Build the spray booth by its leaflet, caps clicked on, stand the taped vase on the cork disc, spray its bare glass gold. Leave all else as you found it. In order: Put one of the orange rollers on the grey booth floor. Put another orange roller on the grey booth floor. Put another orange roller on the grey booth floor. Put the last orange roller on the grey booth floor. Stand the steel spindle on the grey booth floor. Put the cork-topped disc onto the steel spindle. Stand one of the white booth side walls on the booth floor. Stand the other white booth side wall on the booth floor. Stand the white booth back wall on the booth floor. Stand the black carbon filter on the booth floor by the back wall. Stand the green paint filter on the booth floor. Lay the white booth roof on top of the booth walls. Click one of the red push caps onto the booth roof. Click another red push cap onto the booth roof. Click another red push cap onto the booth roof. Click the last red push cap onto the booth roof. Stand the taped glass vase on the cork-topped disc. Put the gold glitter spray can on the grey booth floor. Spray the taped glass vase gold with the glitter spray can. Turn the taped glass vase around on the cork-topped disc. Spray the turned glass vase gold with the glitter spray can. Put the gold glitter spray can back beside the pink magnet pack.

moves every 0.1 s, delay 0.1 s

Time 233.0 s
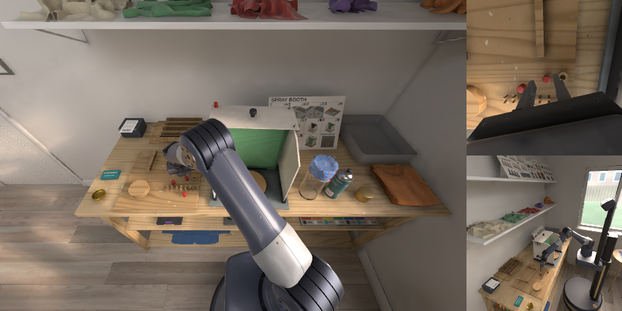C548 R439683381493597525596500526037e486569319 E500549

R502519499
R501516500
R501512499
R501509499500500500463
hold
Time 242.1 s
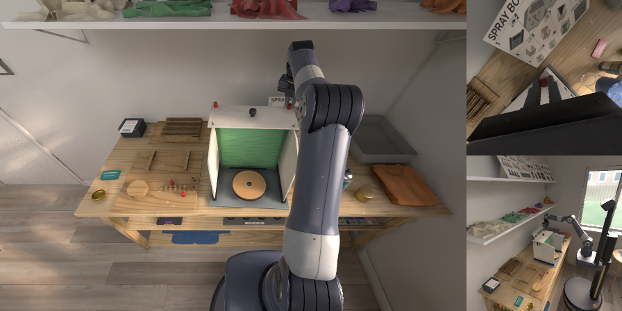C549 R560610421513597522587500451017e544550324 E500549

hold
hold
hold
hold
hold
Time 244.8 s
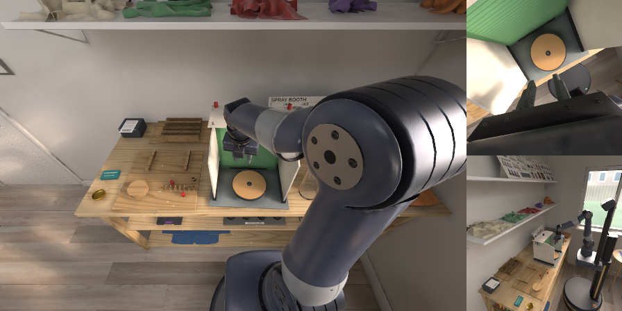C548 R503629355507599515598497478037e529528280 E500549

R460521478498495501500
R462520481497496501500
R462520483497496501500
R460522485498495501500
R459525488498495501500
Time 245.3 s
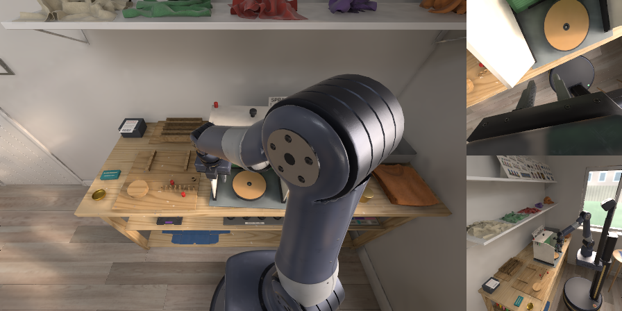C548 R483640344505599512599496487037e520530284 E500549

R459526492497496501500
R461527499497496501500
R464527504497497501500
R464530511497497501500
R465533517497497502500
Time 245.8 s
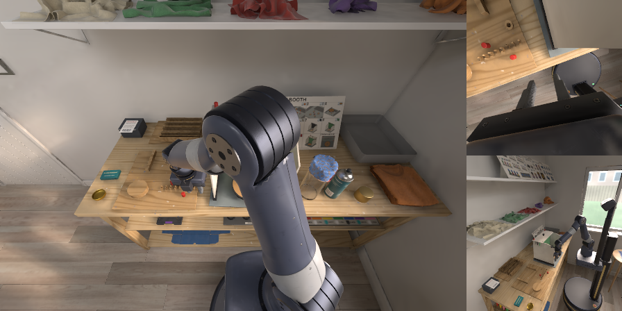C548 R458656342504600507600496495037e499542298 E500549

R469535522497498502500
R473535525497498502500
R479533525498499502500
R485529523498499502500
R491520516499499502500
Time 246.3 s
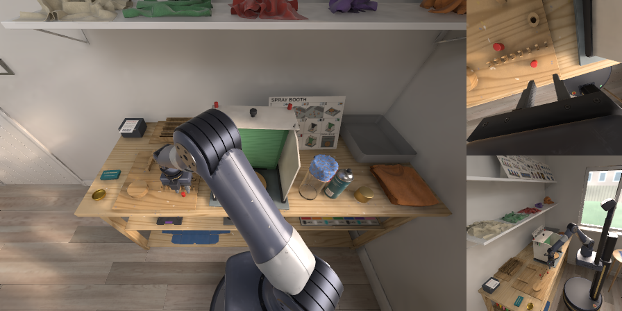C548 R443675354502600501600498499037e486561312 E500549

R495514511500499502500
R498507506
hold
hold
hold
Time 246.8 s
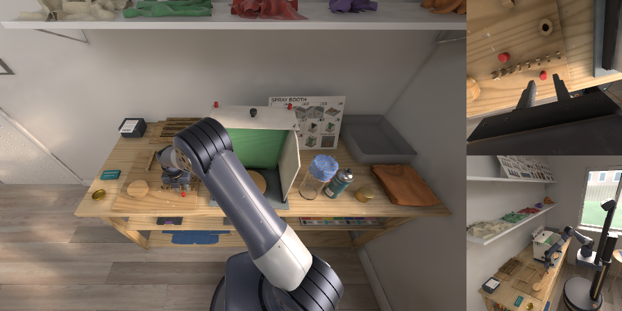C548 R440681359500600500600500500037e485565315 E500549

hold
hold
R501499500
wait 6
R500507498
R499515497
R499519497
R499519498
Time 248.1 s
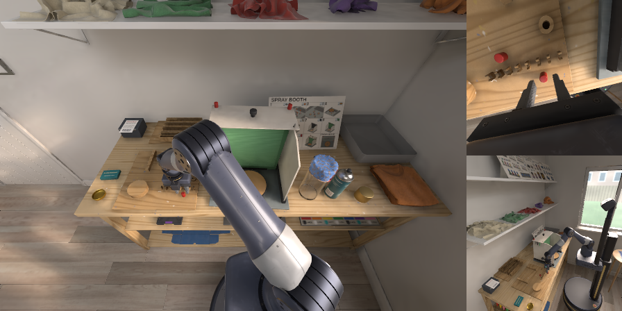C548 R440685358500600500600500500037e483567315 E500549

R500517499
R500512499
R501506499
hold
hold
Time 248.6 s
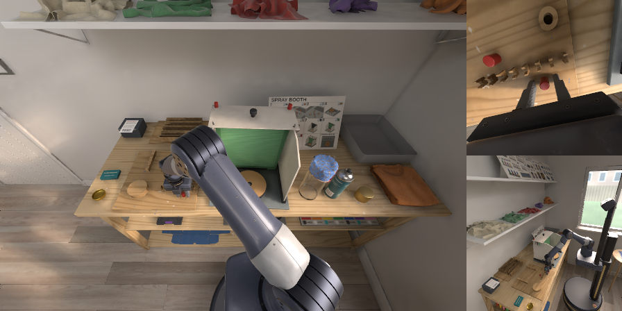C548 R439692358500600500600500500037e481572317 E500549

R501499500500500500463
hold
R501499499
hold
hold
hold
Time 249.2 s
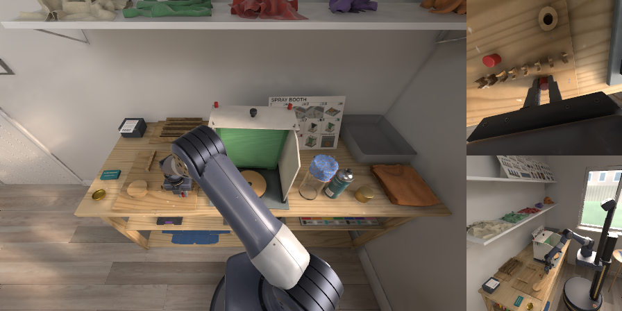C548 R439692358500600500600500500017e481572317 E500549

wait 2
R501489500
R501478501
R502468503500501500500
R504462506500502500500
R507457511500502500500
